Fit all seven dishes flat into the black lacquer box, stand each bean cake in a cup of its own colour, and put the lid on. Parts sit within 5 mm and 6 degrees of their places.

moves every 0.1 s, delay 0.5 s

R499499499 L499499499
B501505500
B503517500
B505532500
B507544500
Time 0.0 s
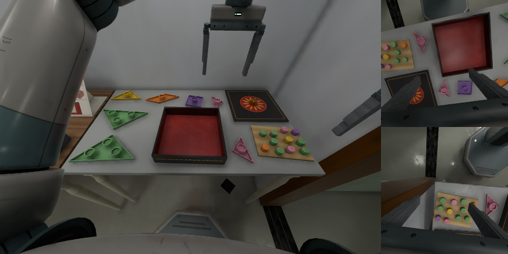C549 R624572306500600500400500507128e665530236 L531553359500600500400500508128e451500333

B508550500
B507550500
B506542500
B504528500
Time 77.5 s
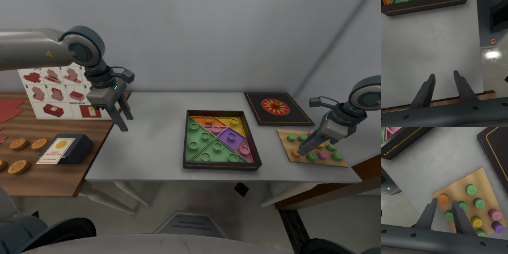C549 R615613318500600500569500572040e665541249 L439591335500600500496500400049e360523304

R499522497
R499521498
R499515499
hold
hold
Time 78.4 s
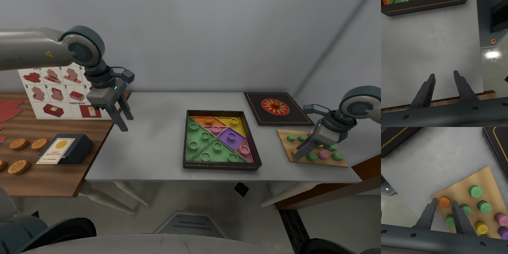C549 R615620317500600500569500572040e665543250 L439591335500600500496500400049e360523304

hold
hold
hold
hold
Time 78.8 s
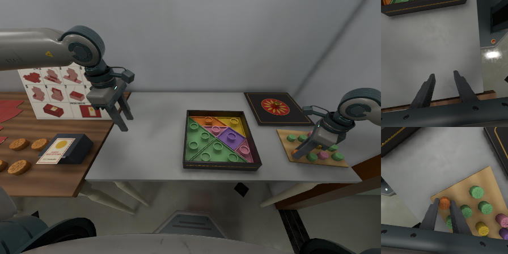C549 R615621317500600500569500572029e666543250 L439591335500600500496500400049e360523304

R499498500
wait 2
R498488500
R495477501
R483466507500501500500
R470462514500502500500e489475533
R457466522500503500500e482469549
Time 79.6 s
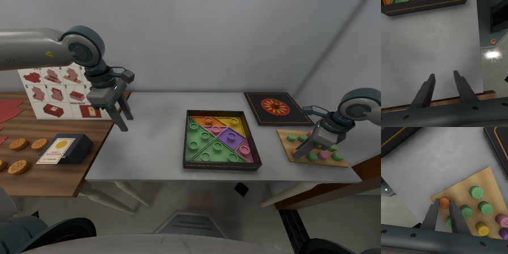C549 R615621318500600500569500572027e666543250 L439591335500600500496500400049e360523304

R448474527499504500500e477466558
R442483529500505500500e471468563
R439489530500505500500
R438494531500505500500
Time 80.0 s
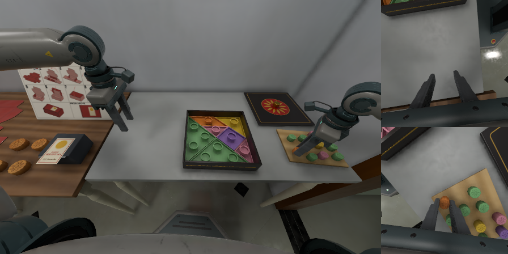C549 R613615318500600500569500572027e665541251 L439591335500600500496500400049e360523304

R438496531500504500500
R438498531500504500500
R438499531501504501500e453485557
R438499531501505501500
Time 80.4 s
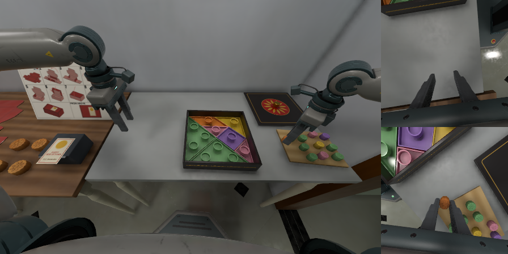C549 R596606328500600500573500568027e656529273 L439592335500600500496500400049e360523304

R438499531501505501500
R438499531501505501500
R438500531501504501500
R439499532501504501500e443496542
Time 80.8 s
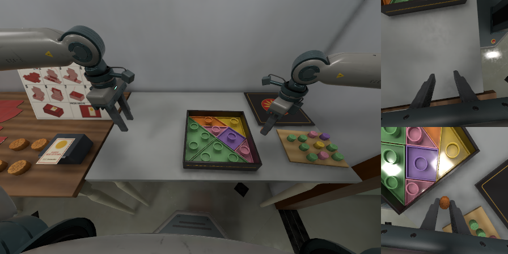C549 R579605337501600499576500565027e646524288 L439591335500600500496500400049e360523304

R439500531501504500500
R440500531501505500500
R443500529
R453501524501504501500
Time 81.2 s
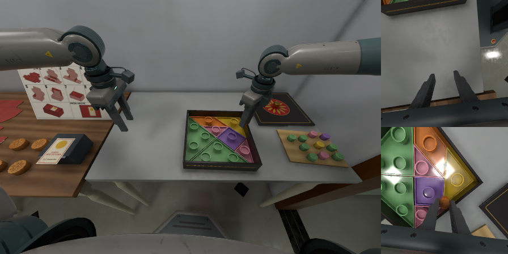C549 R559605348501600499579500561027e630520306 L439591334500600500496500400049e360523304

R464502518
R479502511
hold
R497500501
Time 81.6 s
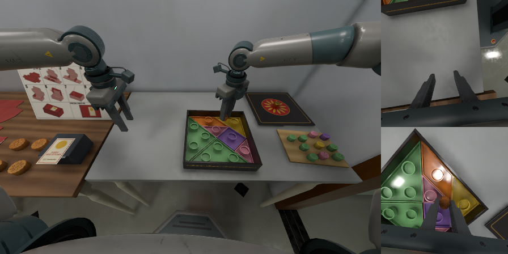C549 R537605359501600499583500556027e607519321 L439592334500600500496500400049e360523304

hold
hold
hold
hold
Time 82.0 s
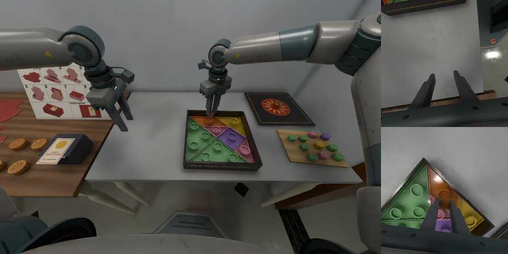C549 R526606365500600500584500554027e599521326 L439592334500600500496500400049e361523304

R502499499
hold
hold
R502499499
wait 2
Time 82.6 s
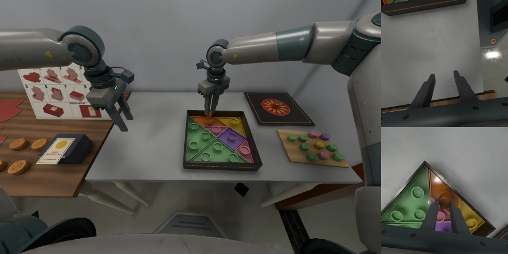C549 R525606366500600500584500554027e598521326 L439592334500600500496500400049e360523304

hold
R501508499
R500517499
R500524499
R500524499e496512505
R501520499
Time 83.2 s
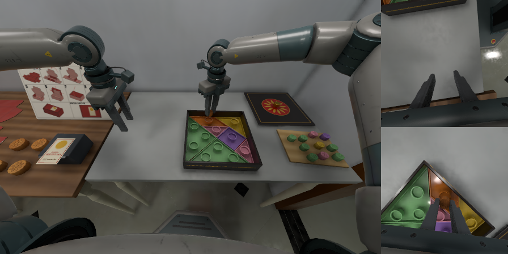C549 R525606366500600500584500554027e599521326 L439592334500600500496500400049e360523304

R501516499
R501510499
hold
hold
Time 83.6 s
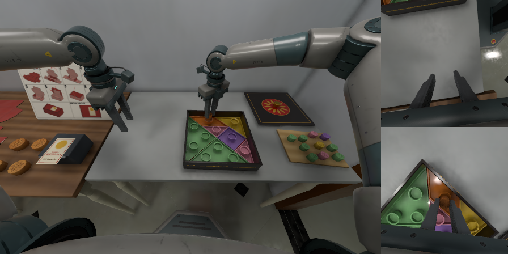C549 R525612366500600500584500554027e598524327 L439592334500600500496500400049e360523304

hold
hold
R501499499500500500513
hold
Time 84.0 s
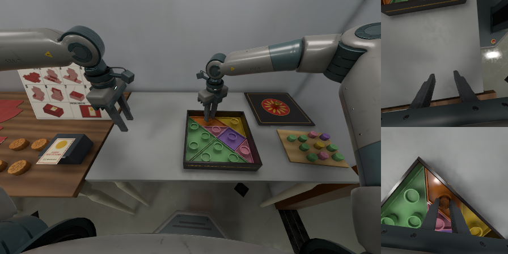C549 R525617366500600500584500554027e598526327 L439592334500600500496500400049e360523304

hold
hold
R502494498
R505484498
R515474495500499500500
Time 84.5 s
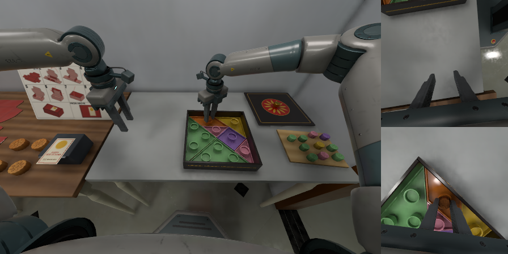C549 R525617366500600500584500554040e598526327 L439592334500600500496500400049e360523304

R530467491500497500500
R545469487500496500500
R556475483500494500500
R562483481500494500500
R565489481499494500500e552498466
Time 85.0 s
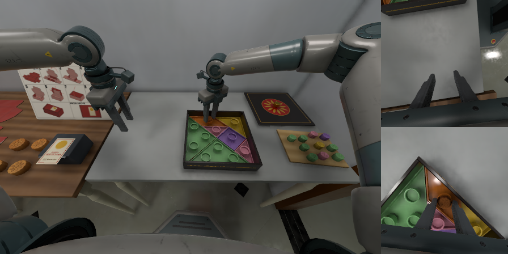C549 R526614365500600500584500554040e600524326 L439592334500600500496500400049e360523304

R566494480499494500500
R566497480499494500500
R566498480500494500500
R566499480500494499500
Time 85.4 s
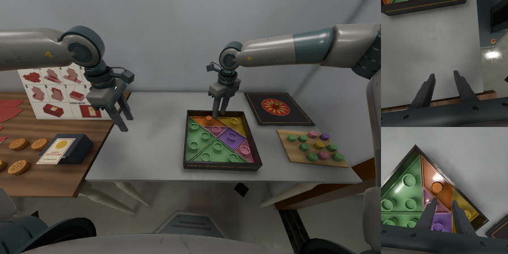C549 R538606362500600501582500557040e610521320 L439592334500600500496500400049e360523304

R567499480500493499500e543510457
R566500480499493499500e540510456
R566499480499494500500e538511454
R566500480499494500500e535514454
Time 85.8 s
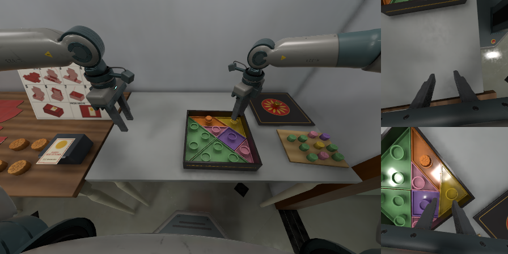C549 R561603356499600500577500564040e632522305 L439592334500600500496500400049e360523304

R566501480500494499500e533516453
R566503480500494499500e530517453
R564507481500494499500e526519456
R561513481500494499500e522519459
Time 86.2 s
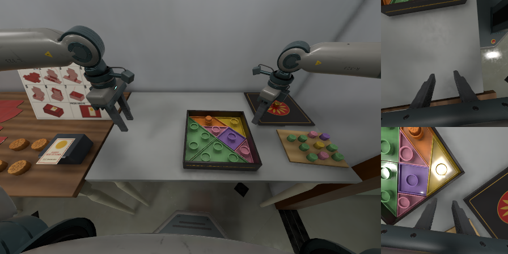C549 R582603350500600500572500569040e646525290 L439592334500600500496500400049e360523304

R551519484500495499500
R535523488
R520520493
hold
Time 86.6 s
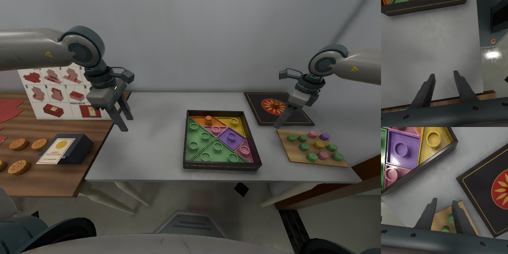C549 R604604343500600500567500574040e656530274 L439592335500600500496500400049e360523304

R503505498
hold
R500500499
hold
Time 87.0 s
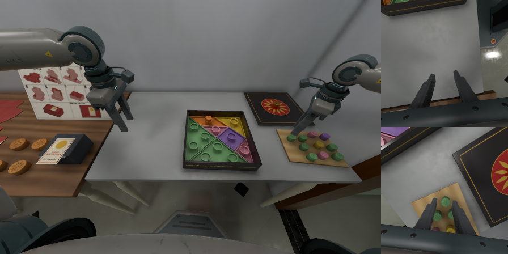C549 R618609339500600500563500577040e660535265 L439591335500600500496500400049e360523304

hold
hold
hold
R498498500
